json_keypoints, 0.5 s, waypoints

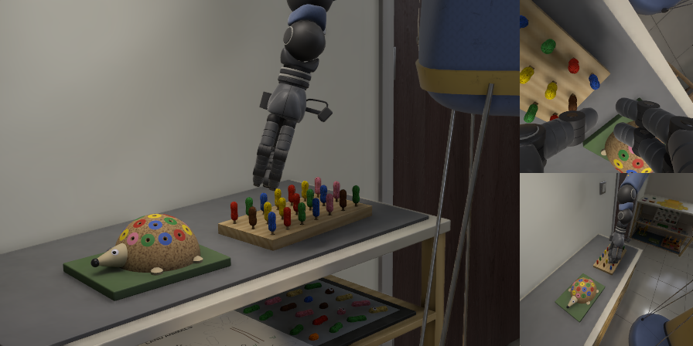R 501 -369 945, 22 27 -94, -20 95 23, 18, tips 0 -21 176, 15 20 178, -15 20 178. Base. Camera 55 1146 1357, 28 -93 -25, -96 -28 -3
{"arm": {"points": [474.3, -401.5, 1057.5, 504.8, -386.8, 940.8, 497.0, -350.7, 949.5], "thumb": [0.0, -20.8, 176.5], "index": [15.2, 19.6, 178.1], "middle": [-15.2, 19.6, 178.1]}, "base": [0.0, 0.0, 0.000]}

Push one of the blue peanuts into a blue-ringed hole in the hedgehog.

{"arm": {"points": [473.7, -406.7, 985.2, 506.8, -389.0, 869.7, 497.9, -353.2, 878.9], "thumb": [0.0, -20.6, 176.5], "index": [15.2, 19.9, 178.2], "middle": [-15.2, 19.9, 178.2]}, "base": [0.0, 0.1, 0.000]}
